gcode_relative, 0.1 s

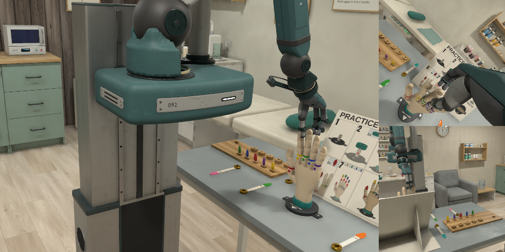R 57 505 245, 2 0 -100, -1 100 0, 35, tips 15 22 125, 21 72 125, 4 71 125. Base. Camera 732 -377 587, -79 53 -31, 55 84 5

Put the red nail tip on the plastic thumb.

G91 G1 X-0.6 Y1.5 Z11.0 A1.1 B-0.1 C0.0 S35.0
